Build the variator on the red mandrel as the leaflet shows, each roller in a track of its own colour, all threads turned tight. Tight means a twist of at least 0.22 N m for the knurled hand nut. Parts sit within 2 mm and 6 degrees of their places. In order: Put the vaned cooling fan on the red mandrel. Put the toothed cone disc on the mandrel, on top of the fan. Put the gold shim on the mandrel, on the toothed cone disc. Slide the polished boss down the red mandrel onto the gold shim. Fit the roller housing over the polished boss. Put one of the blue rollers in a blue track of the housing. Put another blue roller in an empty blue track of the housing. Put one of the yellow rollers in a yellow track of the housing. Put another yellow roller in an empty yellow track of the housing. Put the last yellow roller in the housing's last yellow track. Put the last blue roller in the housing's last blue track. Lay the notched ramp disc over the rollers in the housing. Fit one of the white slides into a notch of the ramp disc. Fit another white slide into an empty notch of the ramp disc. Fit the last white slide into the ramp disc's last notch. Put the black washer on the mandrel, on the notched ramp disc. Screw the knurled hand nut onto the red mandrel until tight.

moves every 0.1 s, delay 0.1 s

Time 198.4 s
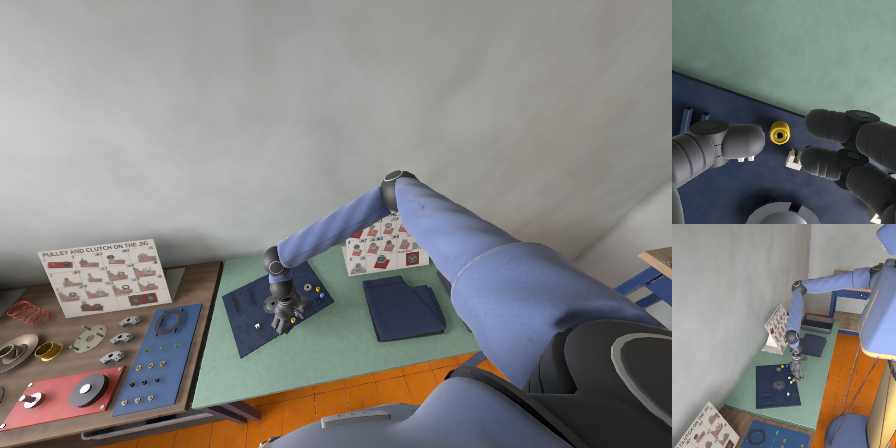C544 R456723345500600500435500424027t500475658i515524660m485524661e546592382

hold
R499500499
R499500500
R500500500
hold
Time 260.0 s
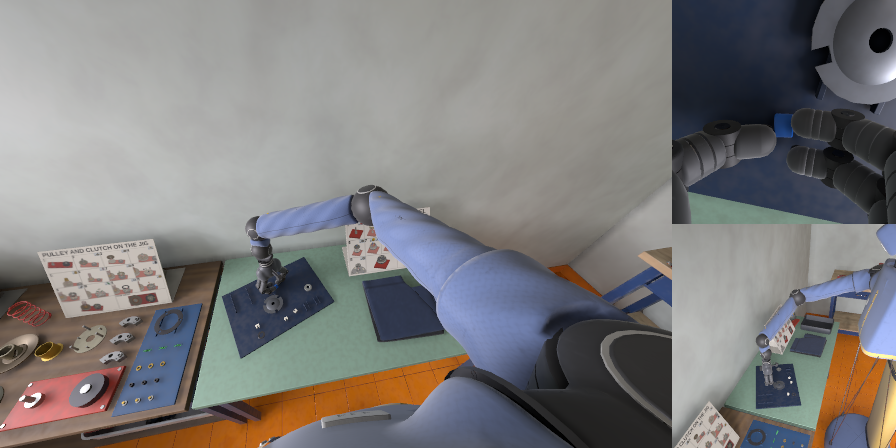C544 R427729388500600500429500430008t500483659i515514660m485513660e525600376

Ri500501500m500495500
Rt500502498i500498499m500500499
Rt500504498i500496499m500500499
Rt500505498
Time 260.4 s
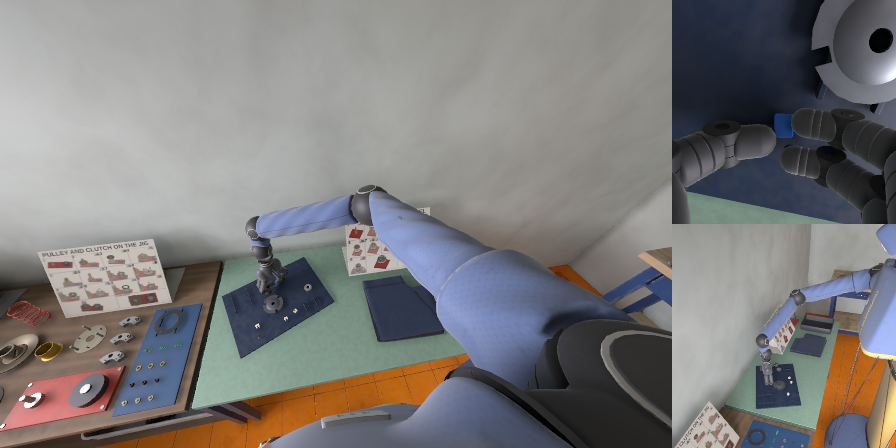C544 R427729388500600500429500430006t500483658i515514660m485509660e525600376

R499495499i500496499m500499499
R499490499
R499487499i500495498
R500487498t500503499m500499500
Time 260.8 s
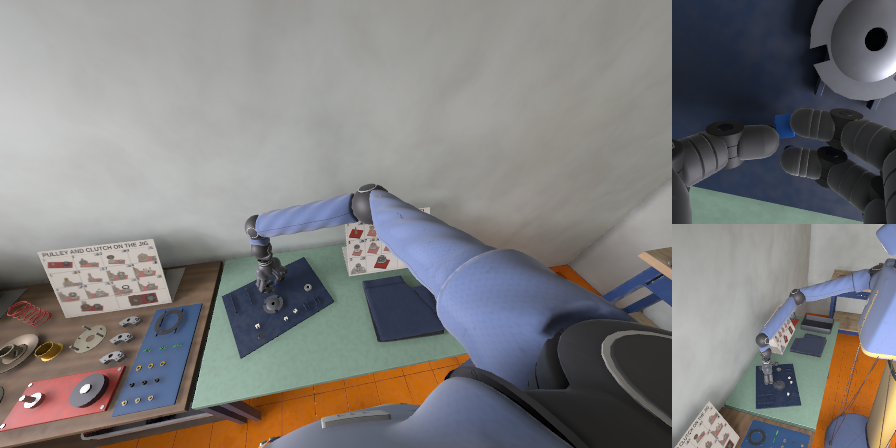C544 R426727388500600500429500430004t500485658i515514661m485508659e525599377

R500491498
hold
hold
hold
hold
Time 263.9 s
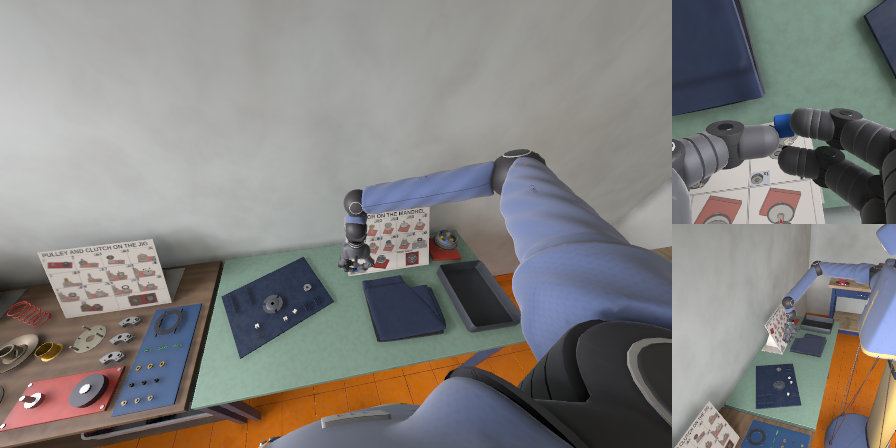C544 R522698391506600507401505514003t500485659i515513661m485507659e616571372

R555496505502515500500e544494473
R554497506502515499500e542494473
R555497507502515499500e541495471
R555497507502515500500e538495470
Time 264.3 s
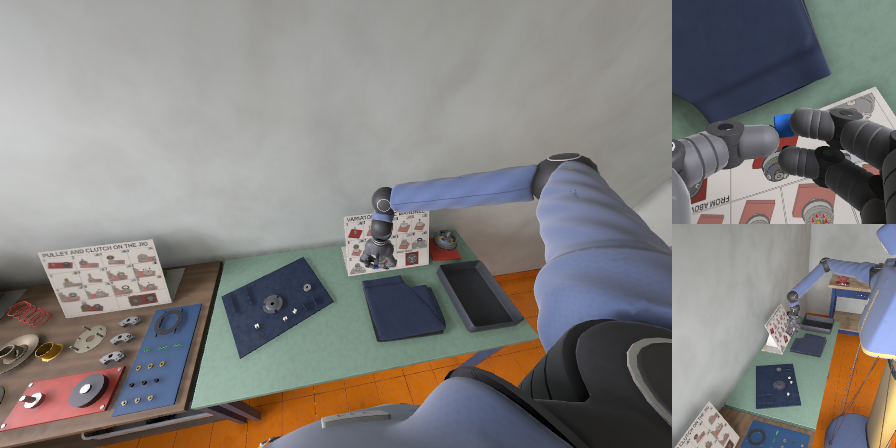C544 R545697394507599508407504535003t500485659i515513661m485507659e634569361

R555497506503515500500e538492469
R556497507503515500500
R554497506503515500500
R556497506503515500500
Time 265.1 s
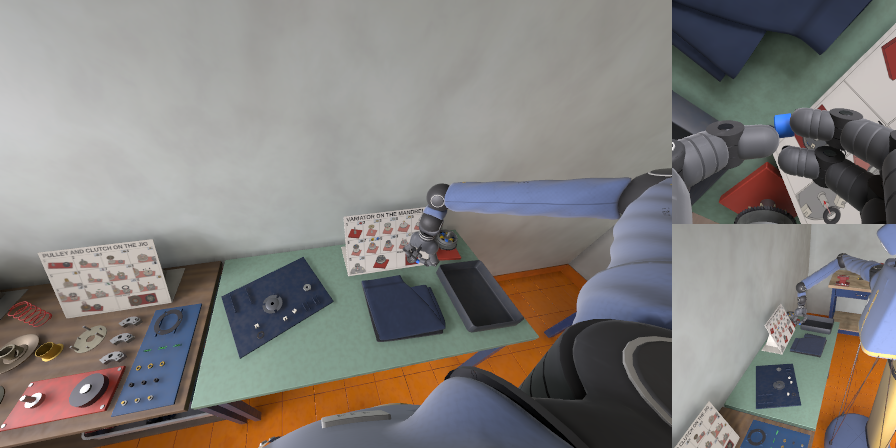C544 R591696401510599511430499571003t500485659i515513661m485507659e662564335

R554497508504515501500
R552497512504515501500
R552497516504516501500
R548497524504516501500e505497492
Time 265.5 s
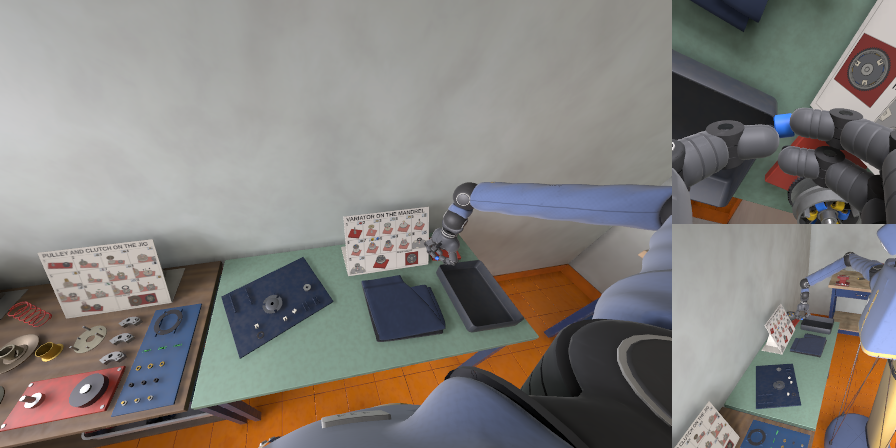C544 R614696406512599513447495585003t500485659i515513661m485507659e670562324

R547498529504517500500e500498500
R540498536504517500500e495501508
R534499540504517501500e491504514
R529499545504516501500
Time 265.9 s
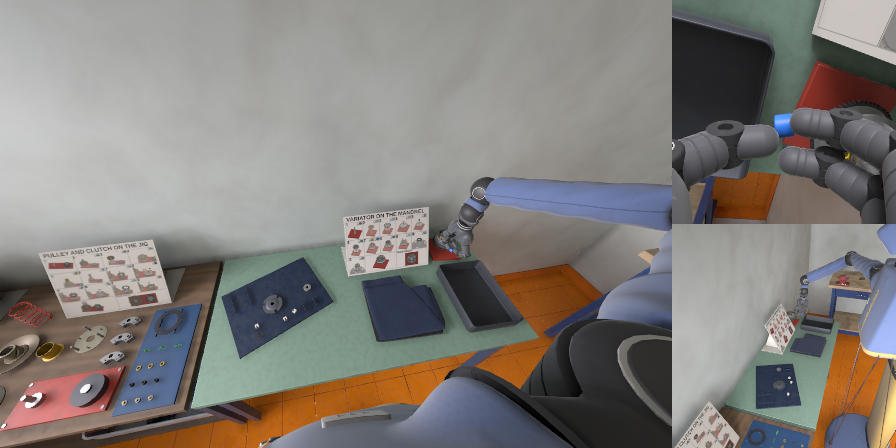C544 R633696418513598514469491595003t500485659i515513661m485507659e671561323

R523499548505515501500
R518499548505514500500t500503499i500493496
R514499544504513500500
R510499534503510500500
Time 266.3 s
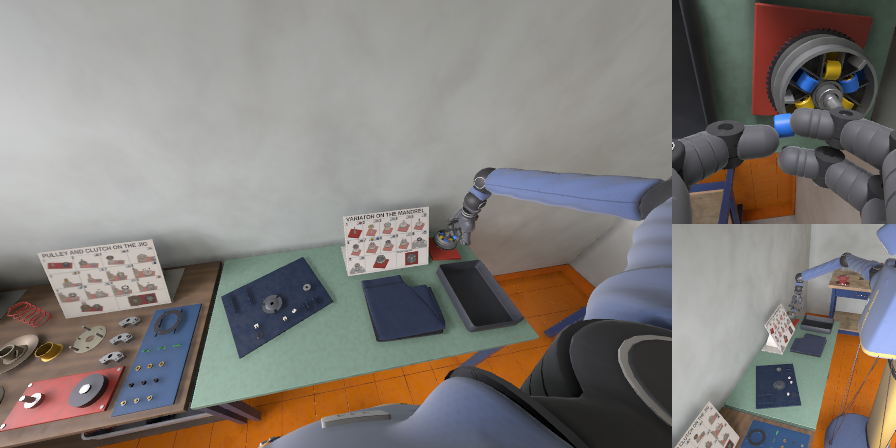C544 R644696438514598516492485599003t500485659i515513661m485507659e664563332

R507498524503507500500
R503498512
hold
hold
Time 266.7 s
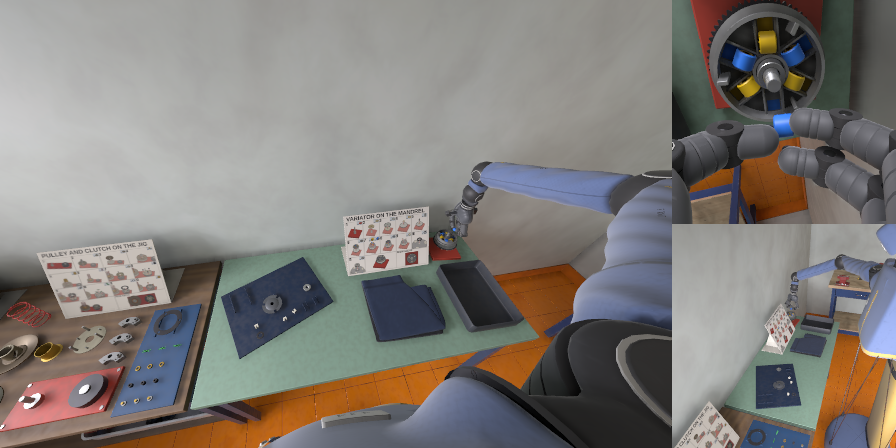C544 R648697449515597517502483598003t500485659i515513661m485507659e659566338

hold
hold
hold
R499505498500501500500
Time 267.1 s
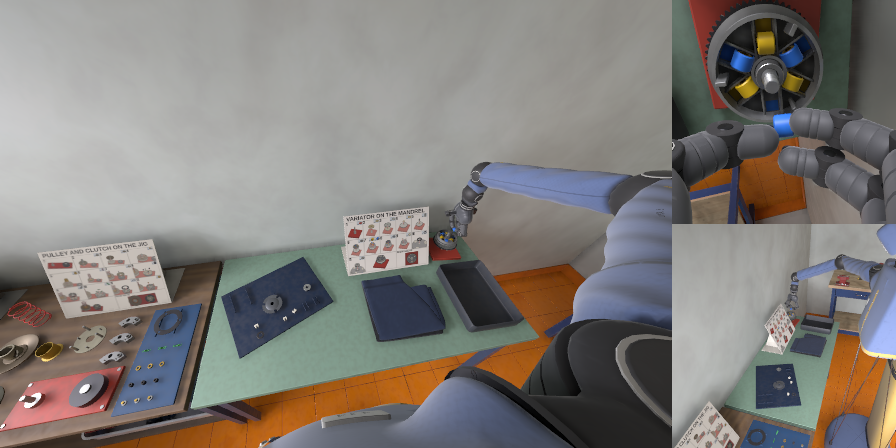C544 R648697449516597517502482598003t500485659i515513661m485507659e659566338

R499513498
R499516498
R499514498e492507508
R500511498
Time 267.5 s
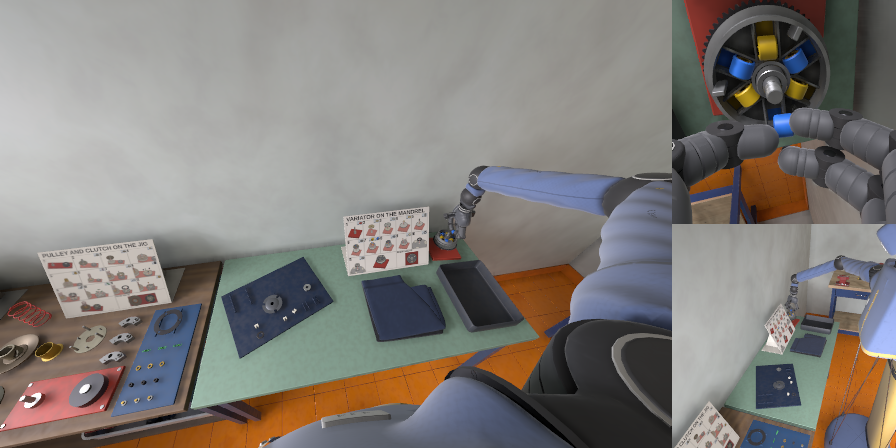C544 R648701449516597517503482598003t500485659i515513661m485507659e657568339

R499507499
R499505498
hold
R499499497
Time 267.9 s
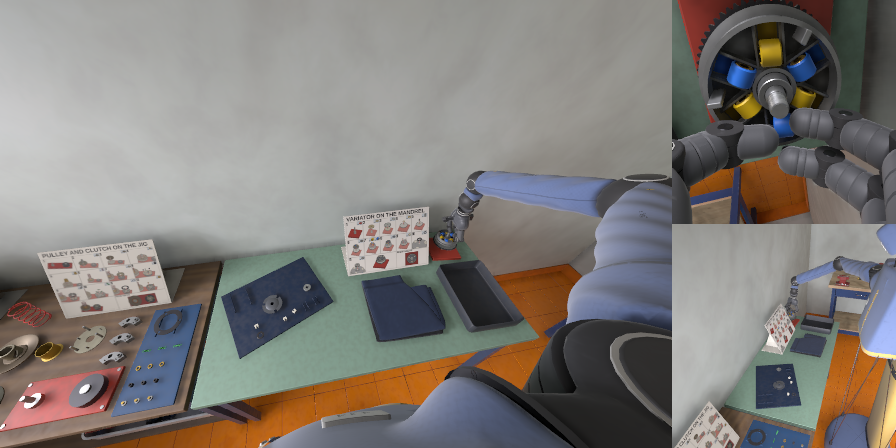C544 R648706449516597517503482598003t500485659i515513661m485507659e656569340

hold
R500499497499500500500
R500499497498500500500
R499499499493500499500
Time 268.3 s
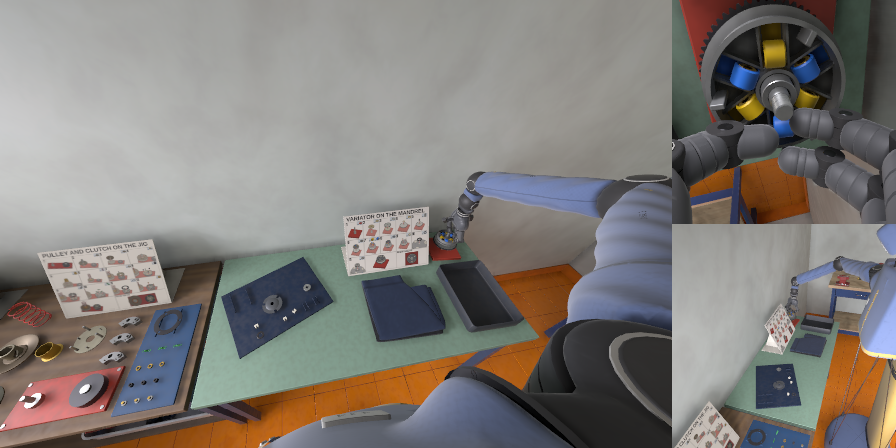C544 R648706449516597517503483598003t500485659i515513661m485507659e656569340

R499499501489500499500
R498499502490501499500
R499499501493501499500
R499498499
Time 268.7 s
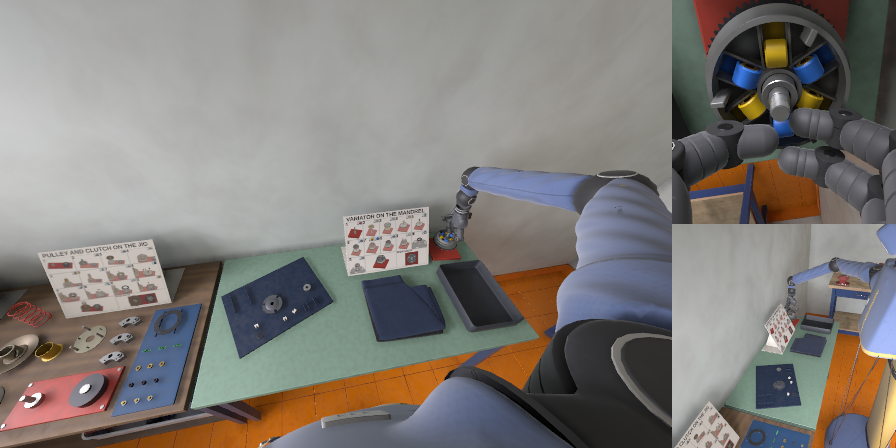C544 R648707449516599505503494600003t500484659i515513660m485507659e649571348

hold
hold
hold
Rt500502499i500497499
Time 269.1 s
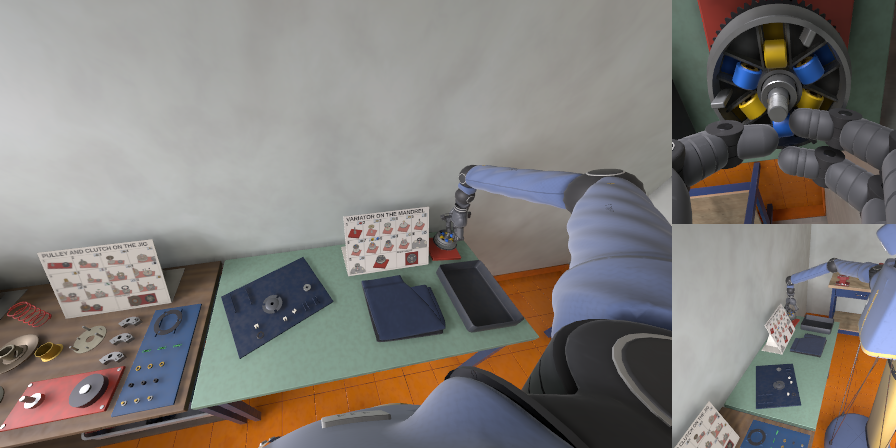C544 R648707449517599502503497600003t500484659i515513660m485507659e646572350

Rt500501500i500500501
Rt500498500i500502500m500502500
Rt500497500i500503500m500503500
Rt500495500i500505500m500505500
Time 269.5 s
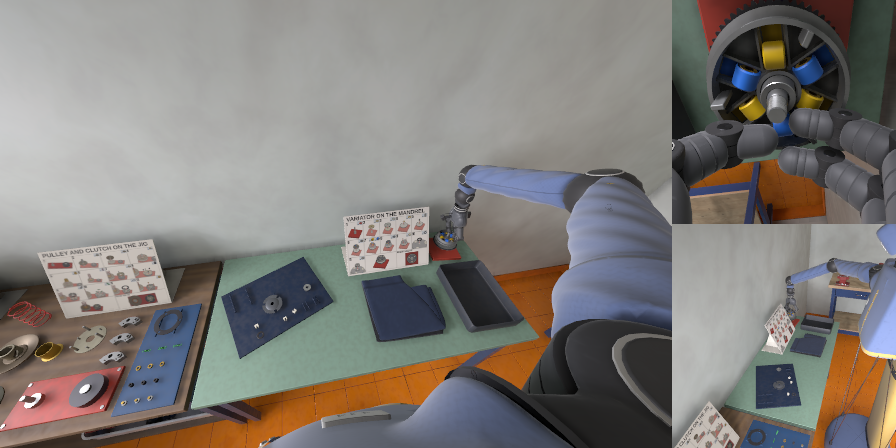C544 R648707449517599502503497600004t500484660i515513660m485507659e646572350

Rt500497500i500505500m500505500
Ri500506501m500503500
hold
Ri500504501
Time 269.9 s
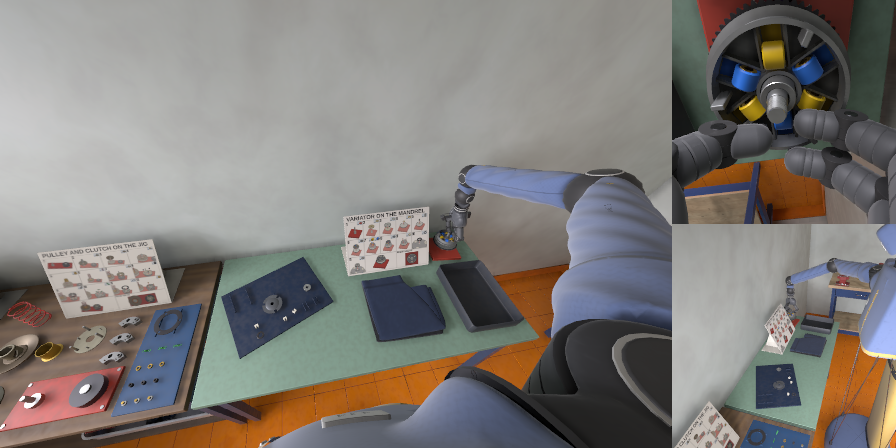C544 R648707449517599502503497600012t500480660i515517659m485512659e646572350

hold
R499496499i500503502
R499491499
R499484498i500501501m500501500
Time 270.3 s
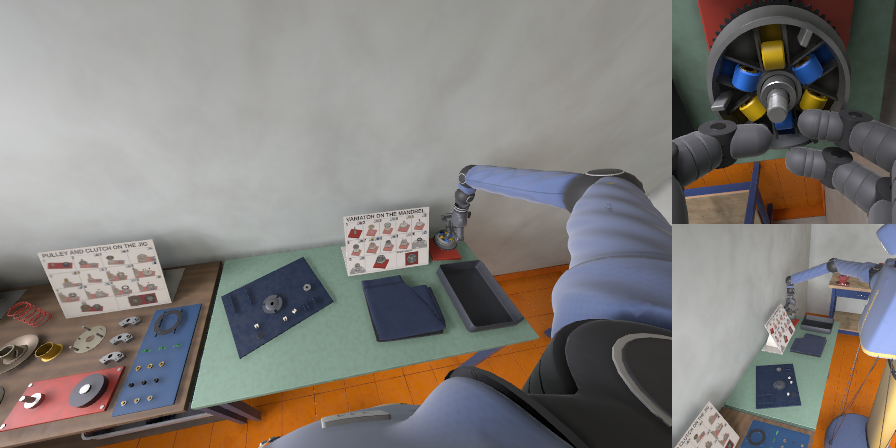C544 R648707449517599502503497600014t500480659i515520660m485512659e646572350

R499477498i500497500m500505501
R499475499t500501499i500497499
R500478498
R500486498
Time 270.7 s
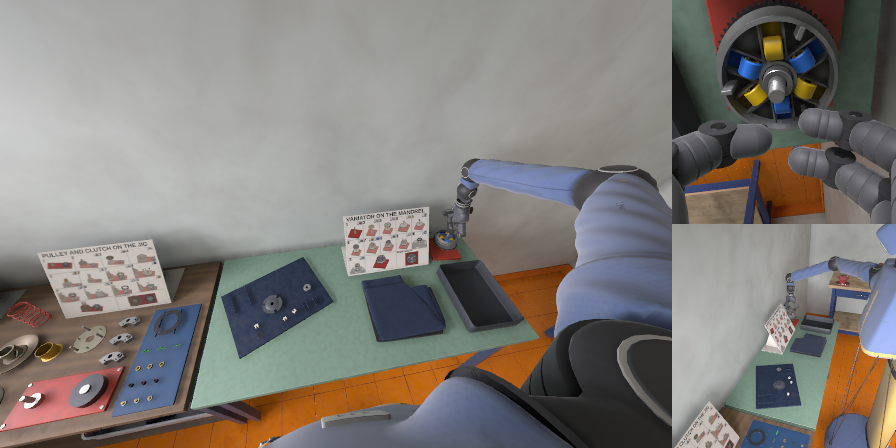C544 R648699449517599503503497600015t500480659i515519661m485515659e649568348

R499492499
hold
hold
hold
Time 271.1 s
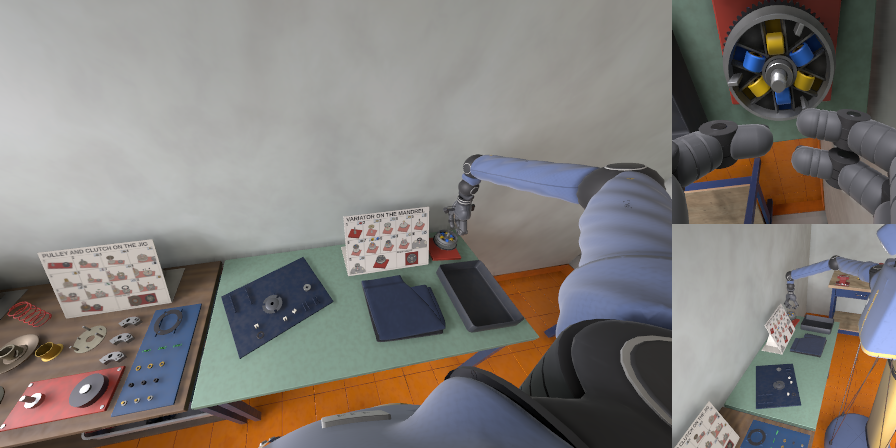C544 R648696449517599502503497600015t500480659i515518660m485517660e649567348

hold
hold
R499497498
R499497498
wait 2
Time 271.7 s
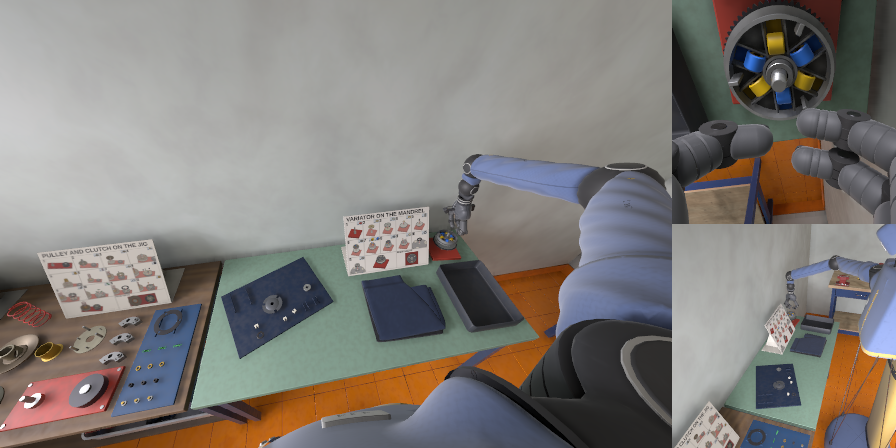C544 R648696449517598502503497600015t500480659i515518660m485517660e650567348

Rt500498503i500502503m500503503
Rt500484514i500517514m500518514
Rt500459521i500544521m500545521
Rt500440516i500560516m500561516
Rt500445505i500555505m500555505
Rt500467498i500533497
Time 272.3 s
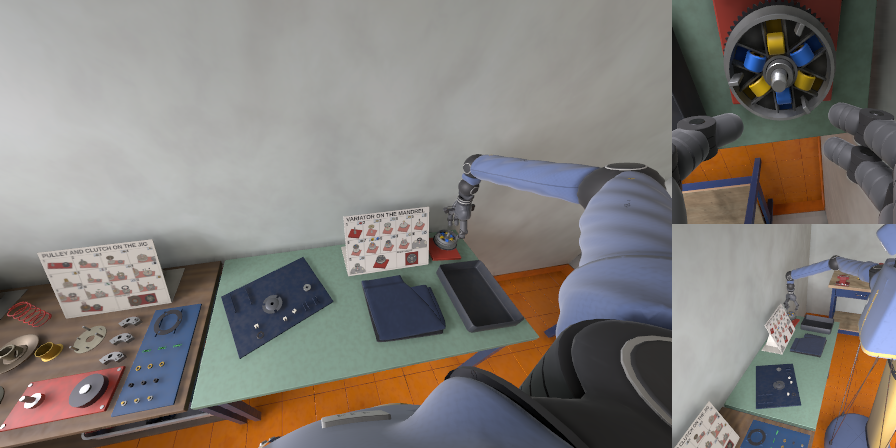C544 R648696449517598502503497600089t500444680i515556681m485556681e650567348

Rt500484496i500515496m500515496
Rm500506498
hold
Ri500501500m500501500
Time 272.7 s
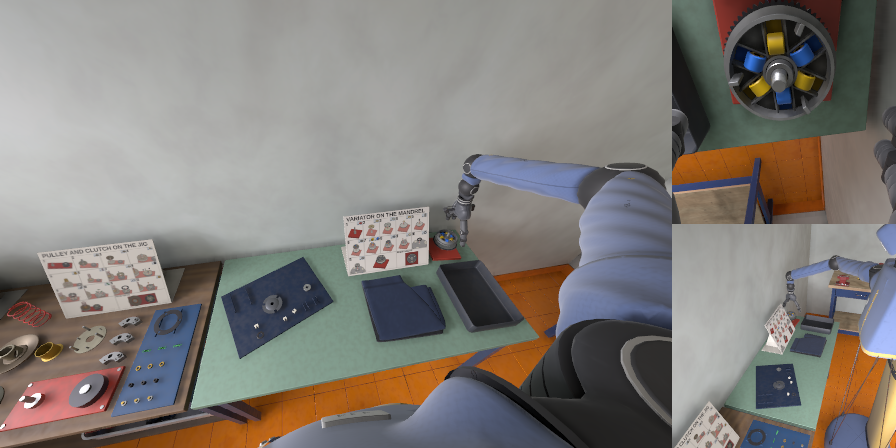C544 R648696449517598502503497600152t500410677i515589678m485589678e650567348

Rt500499500
R499495494499498500500t500511500i500491500m500491500
R497490488499496500500t500513500i500488500m500488500e503495498
R493488476498491500500t500512500i500489500m500488500e512491489
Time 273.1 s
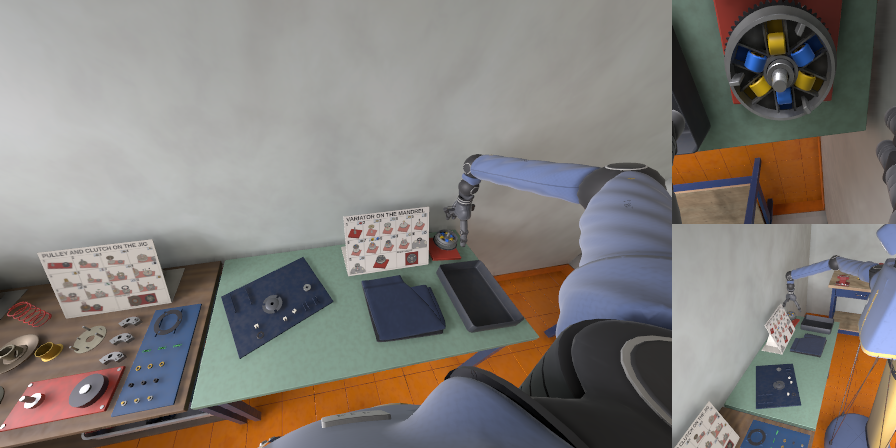C544 R648695448517599502502498600152t500410677i515589678m485589678e650567347

R489491461497484500500t500508500i500489500m500489500e521491479
R486494447496479501500t500506500i500489500m500488500e528494469
R484495439495475501500t500506500i500489500m500489500e529492465
R479496436495472501500t500506500i500489500m500489500
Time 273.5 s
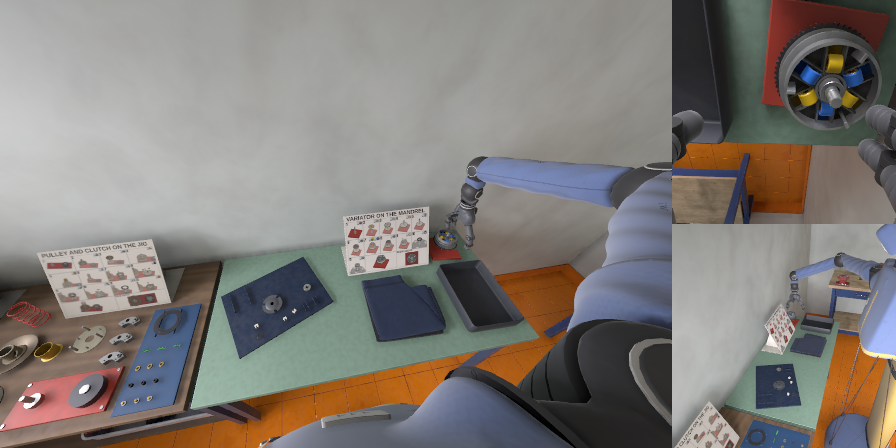C544 R644692434517599502482501598126t500424677i515573678m485573678e660562337

R471496437494470502500t500506500i500489500m500489500
R461497443493469502500t500507500i500489500m500488500
R452497453494468502500t500508500i500489500m500488500
R443499462494467502500t500509500i500491500m500495500
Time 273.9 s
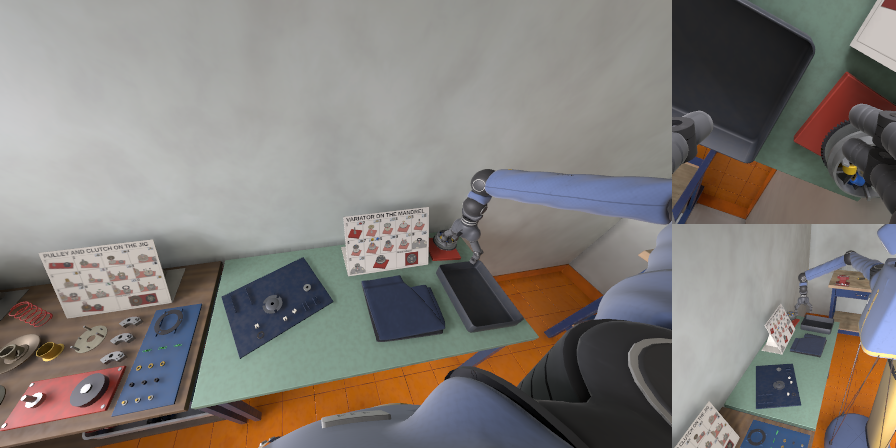C544 R632691409515599502443507582105t500432677i515560678m485559678e670559324

R437500471494469501500t500509500i500495500m500495500e490501516
R432500479494470501500t500509500i500497500
R432499486495471501500t500504500i500500499m500499500
R432500488495472502500t500499500i500496500m500497500
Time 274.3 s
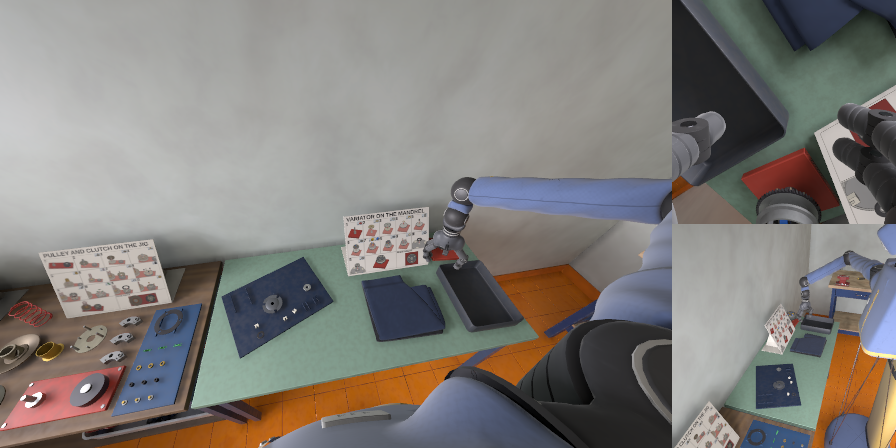C544 R608691396513599502413511548088t500442677i515552678m485552678e667559328

R430500490495472502500t500500499i500499500m500499500e470507537
R431500490496473501500t500504500e466506539
R431500490497473501500t500504500e466506537
R431501489496472502500t500501500i500499500m500499500e463509536
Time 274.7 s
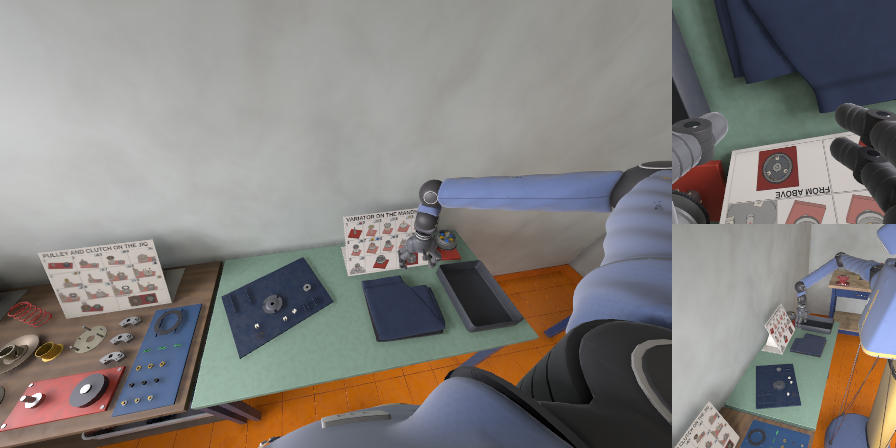C544 R580692392511599501401511508084t500444677i515550678m485551678e655562343

R432500489496472502500t500503500i500497500m500497500e459509536
R432500489497473501500t500501500i500499500m500499500e458509535
R432500489497473501500t500502500i500501500m500501500e454507535
R430501488497472502500e447498537
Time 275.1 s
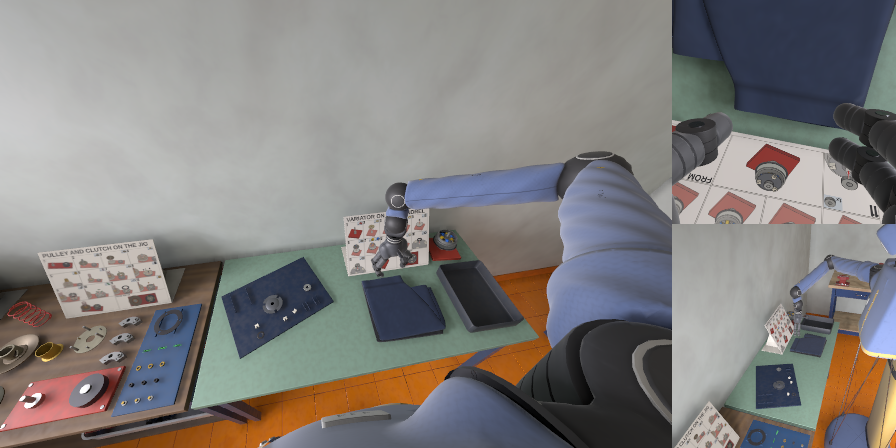C544 R552693387509600501406509468079t500447677i515549678m485549678e638565358

R432502489498473502500m500501500e445493535
R433503489498473502500e444498531
R432506488497472502500e441505528
R433508488498472502500
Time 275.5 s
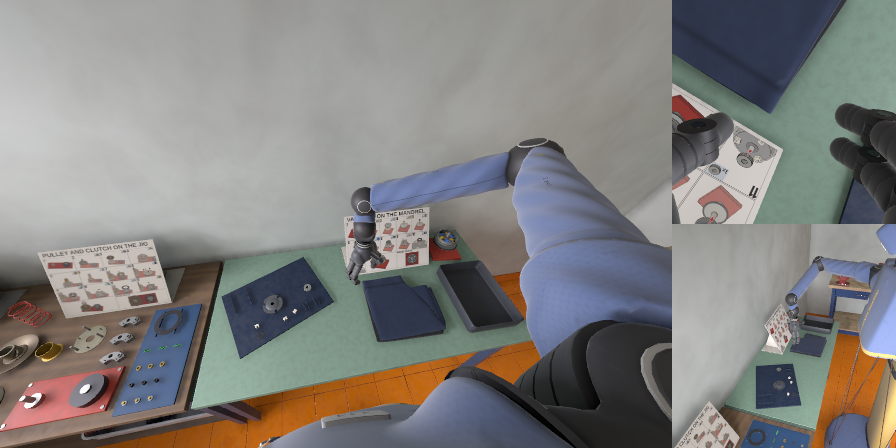C544 R524694382507600500426506433080t500448677i515550678m485550678e614564374

R433510488498472502500
R433512487498472502500
R433514487499472502500e438513514
R435516487499472502500e438512511
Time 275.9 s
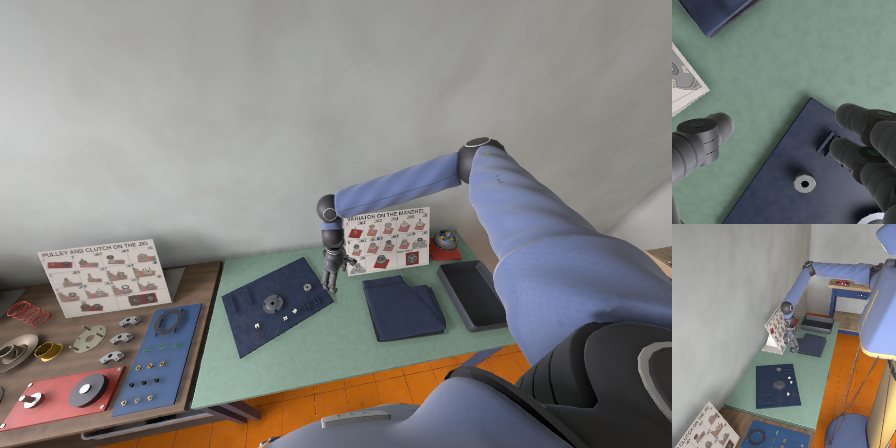C544 R496699378506600499459502409080t500448677i515550678m485550678e589569383

R435516487499472502500e438511508
R436517487499473502500
R435517487499473502500
R436518487499473502500
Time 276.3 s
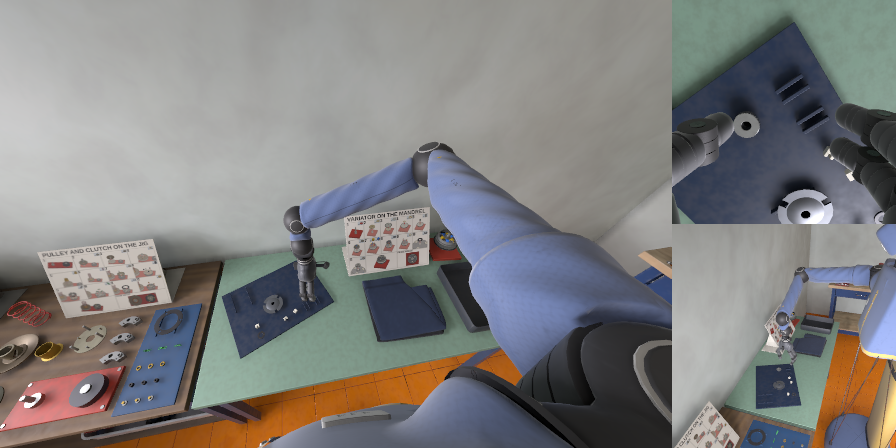C544 R469706372504600499498499400080t500448677i515550678m485550678e561574386

R436517486500473502500
R440515487500474502500e446516492
R447513489500477502500
R458511491500482502500
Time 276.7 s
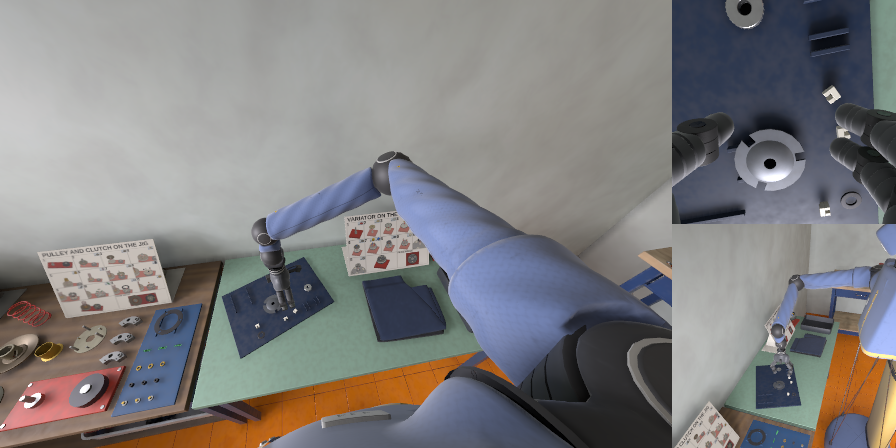C544 R443714367503600499537498407080t500448677i515550678m485550678e536580384

R470507494501487502500
R482504496501492502500
R492501498
hold
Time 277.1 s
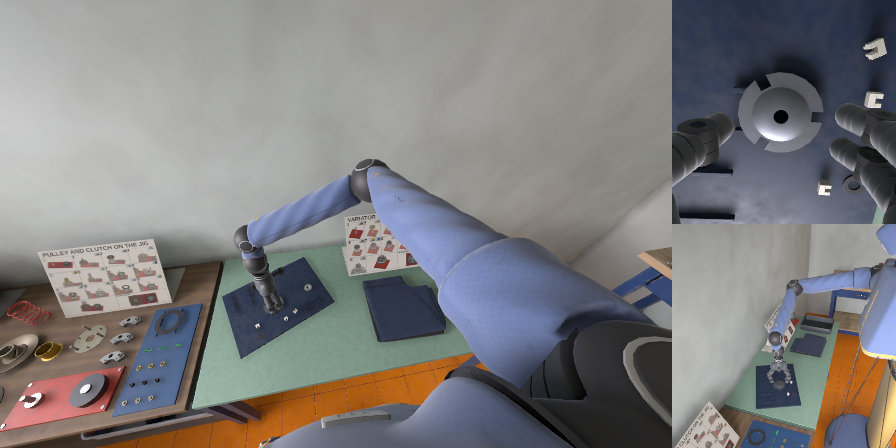C544 R430718365501600499555498417080t500448677i515550678m485550678e524582382

hold
hold
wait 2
R500500499
hold
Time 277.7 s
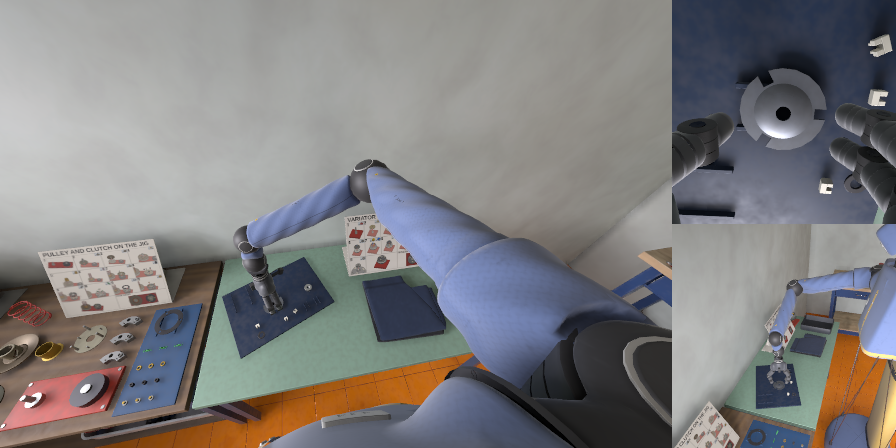C544 R429718365500600499555499417080t500448677i515550678m485550678e523583381

hold
hold
R500507499
R500515500
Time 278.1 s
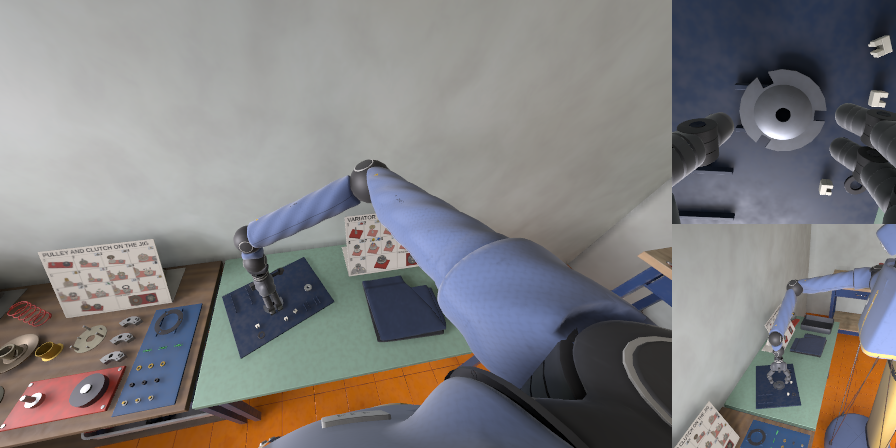C544 R429719365500600499555499417080t500448677i515550678m485550678e524583381

R500518499
R499514499
R499507499
R499501499500500500500
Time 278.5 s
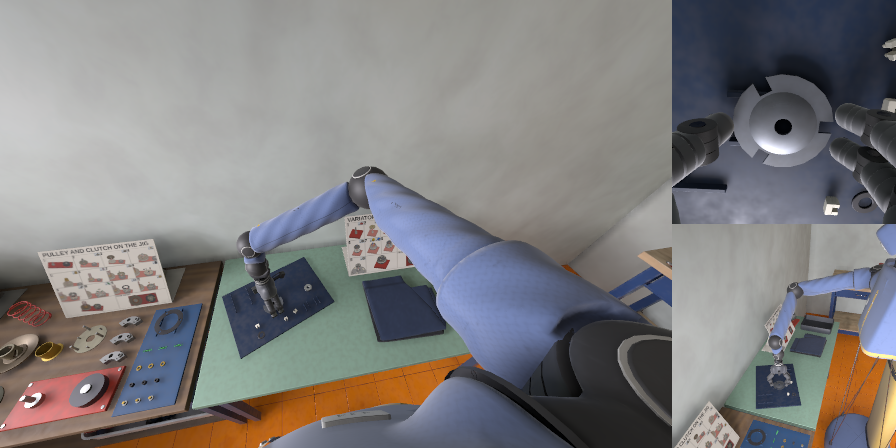C544 R429726365501600499555499417080t500448677i515550678m485550678e523587380

hold
R500499499
Rt500504500i500496500m500496500
Rt500505500i500495500m500495500
Rt500500499m500495500
Rt500501500i500499500m500499500
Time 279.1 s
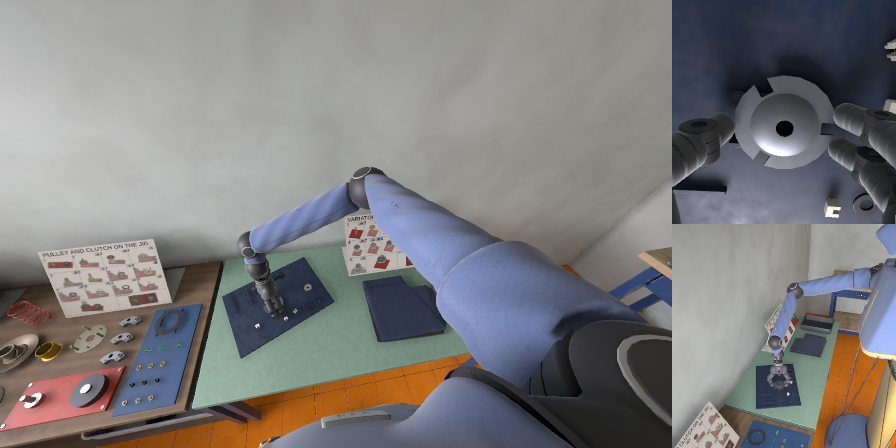C544 R429726365500600499555499417076t500450677i515548678m485548678e523588380

Rt500505500i500497500m500497500
Rt500506500
R499499499t500506500i500496500m500496500
R499495499i500495499m500495499
R499491499t500505499m500495499
R500488499t500506499i500495499m500495499
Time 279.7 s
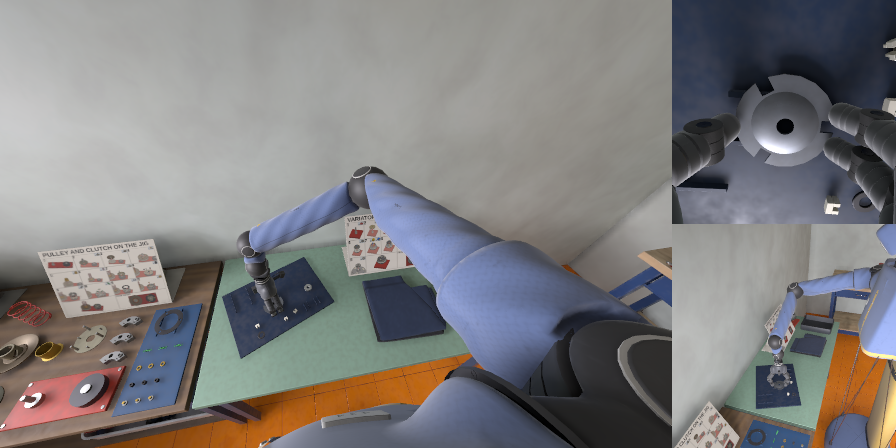C544 R429725365500600499555499417067t500454677i515544678m485544678e523587380

R500487499t500506499i500495500m500495500
R500490498t500502501i500498501m500498501
R499496498t500504501i500496501m500496501
Rt500504501i500496501m500496501
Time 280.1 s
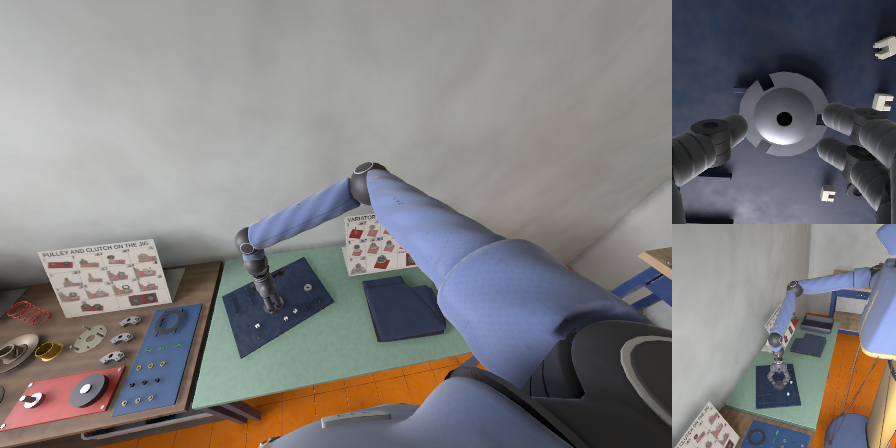C544 R429721365500600499556499417058t500459676i515540678m485540678e524585381

R499499499t500505500i500495500m500495500
Rt500505500i500495500m500495500
Rt500505500i500494500m500494500
Rt500505500i500495500m500494500
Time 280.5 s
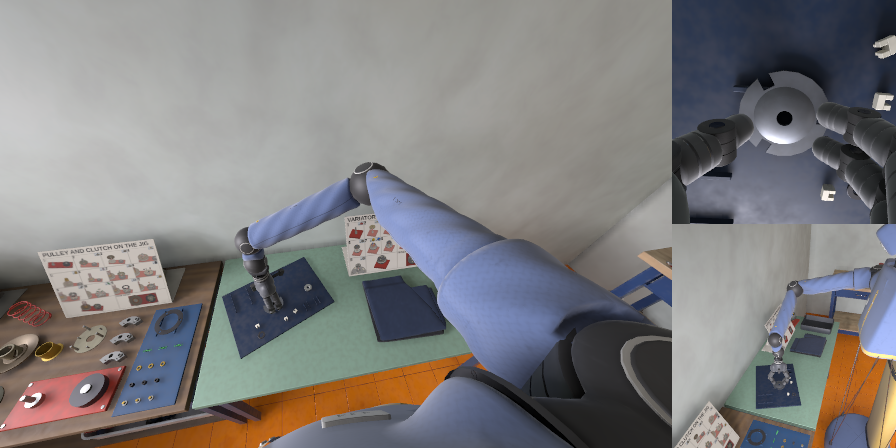C544 R429721365501600499555499417047t500465677i515535678m485535678e523585381

Rt500505500i500495500m500494500
Rt500505500i500495500m500494500
R500499499t500505500i500495500m500494500
R503493499t500505500i500495500m500494500
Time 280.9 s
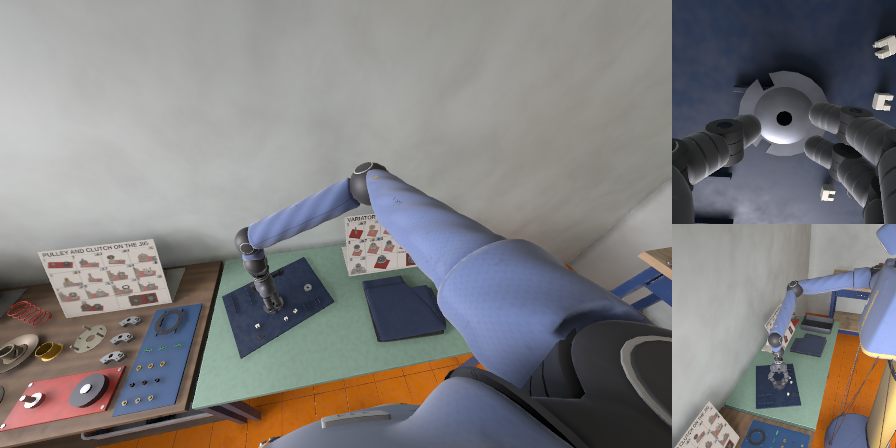C544 R429721365500600499555499417035t500471677i515528678m485527678e523585381

R508484500t500505500i500495500m500494500
R522481504500501500500t500505500i500495500m500494500
R538483506500503500500t500505500i500495500m500494500
R550485509500503500500t500505500i500495500m500494500
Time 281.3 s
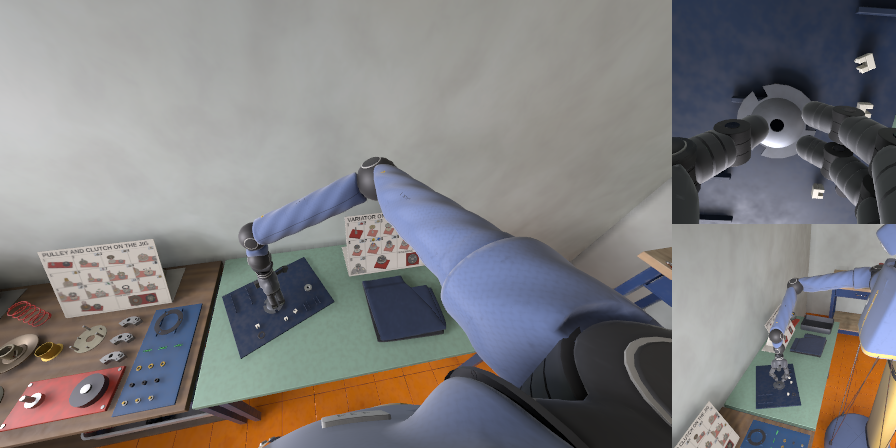C544 R436715366500600499555499416023t500477677i515523678m485521678e529581383

R553485509500503500500t500505500i500495500m500494500
R554486509500503500500t500505500i500495500m500494500e555485506
R553485509500503500500t500505500i500495500m500494500
R553484509500503500500t500505500i500495500m500494500
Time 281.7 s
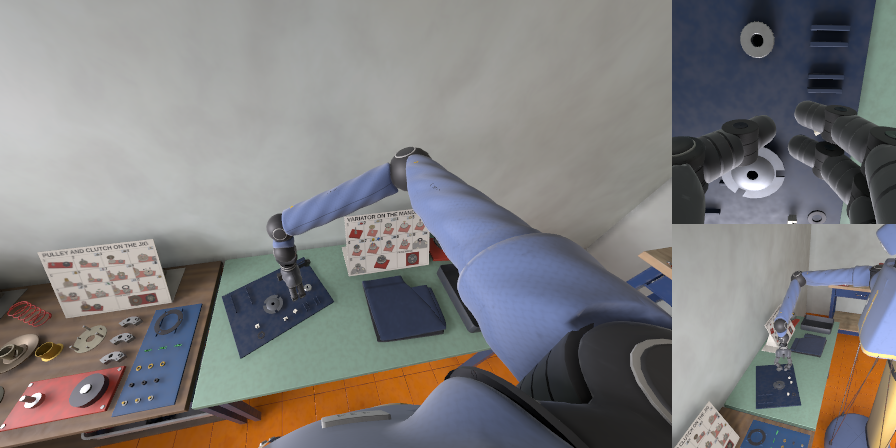C544 R458709370499600500551500414010t500483677i515517678m485514678e550576386

R553486508499503500500t500505500i500495500m500494500
R555486509499503500500t500505500i500494500
R555485510499503500500t500505500i500494500e556484493
R553485509500503500500t500504500i500494500
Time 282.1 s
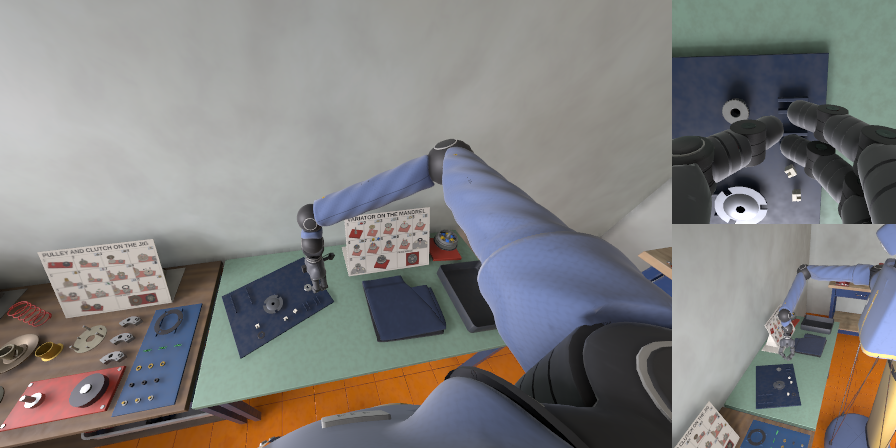C544 R480704375498600499547500412000t500489677i515511678m485508679e575570385

R553486509500503499500t500504498i500496498m500496498
R554487509500503499500t500508496i500494497m500493497
R555488509500503500500t500509496i500493497m500492497e555486482
R555489508500503500500t500506498i500496499m500494498
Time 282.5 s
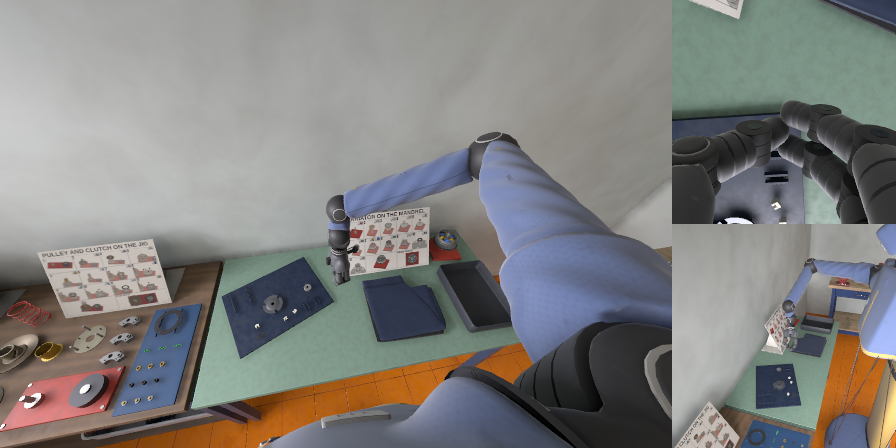C544 R503698379498600500543500410000t500493675i515506677m485505677e597564381

R555490508500503500500t500500501i500501500m500499499
R555492507499503500500i500501500m500499500
R556493507499503500500m500500499
R556494507500503500500m500499500e547492471
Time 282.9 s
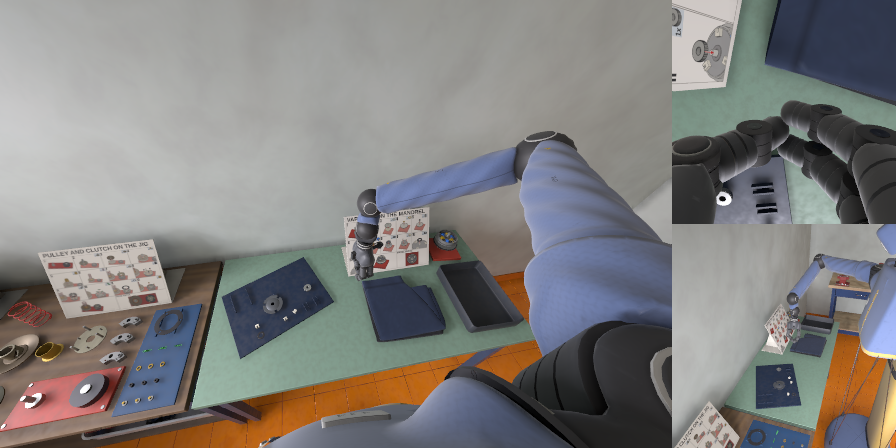C544 R526695383497600499539500408000t500492676i515507677m485506678e620560371

R556495507500503500500e544492470
R556495507500504500500e543493468
R556496506500504500500
R556497507500503500500
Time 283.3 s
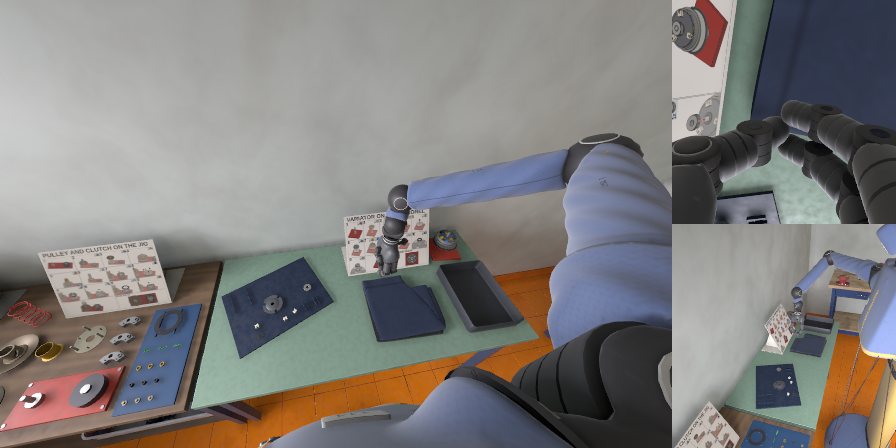C544 R549694387497600499534500406000t500493676i515507677m485506678e639556358

R557497507500503499500
R556496506500503499500
R556496507500503500500e531497466
R555496507501503500500e528496467
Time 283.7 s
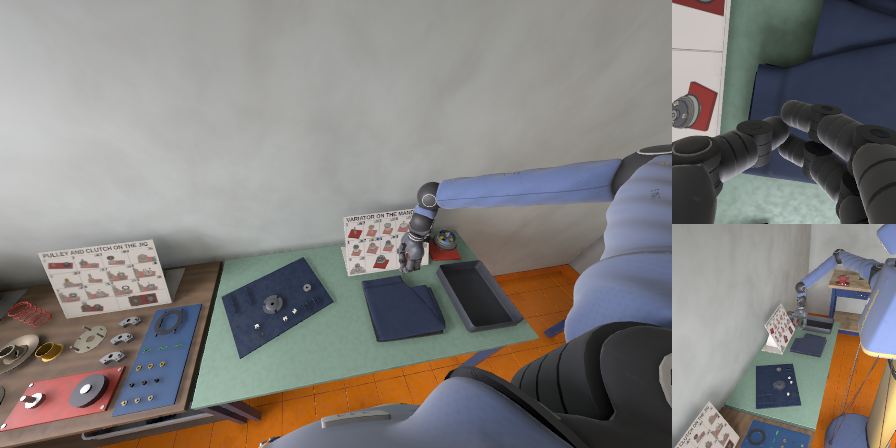C544 R572693390497600499530500405000t500493676i515507677m485506678e655555344

R556496506501503500500e526498467
R556497507500503500500e524499468
R556497509500503500500e520498472
R554496513500504500500
